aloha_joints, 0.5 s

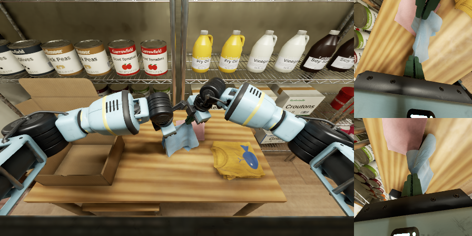R joints 79 24 -71 85 -110 76 119, 545 -52 994, 21 33 -92, -85 -40 -34, 2. L joints 84 21 -83 100 54 -86 11, 498 42 990, 39 -4 -92, -85 -40 -34, 2. Torso joints 510. Base. Head 0 44. Camera 105 0 1439, 72 0 -69, 0 -100 0
[1.463, 0.370, -1.449, 1.748, 0.939, -1.503, 0.190, 0.02, 1.375, 0.414, -1.232, 1.488, -1.914, 1.321, 2.081, 0.02, 0.510, 0.000, 0.000, 0.000, 0.001, 0.768]

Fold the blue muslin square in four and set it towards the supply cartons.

[1.471, 0.401, -1.475, 1.707, 0.907, -1.363, -0.049, 0.02, 1.345, 0.434, -1.239, 1.571, -2.088, 1.277, 2.350, 0.04, 0.510, 0.000, 0.000, 0.000, 0.001, 0.767]
